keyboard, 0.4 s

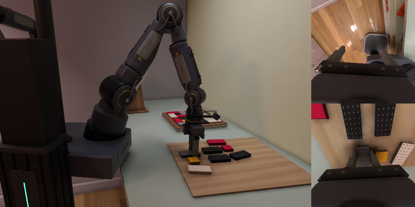R 151 407 820, 0 100 0, 14 0 -99, 38. L -589 123 1153, 0 100 0, 99 0 -14, 110. Base. Camera 436, 0 25 97, 100 1 0

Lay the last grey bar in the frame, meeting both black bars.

R> r24 x6
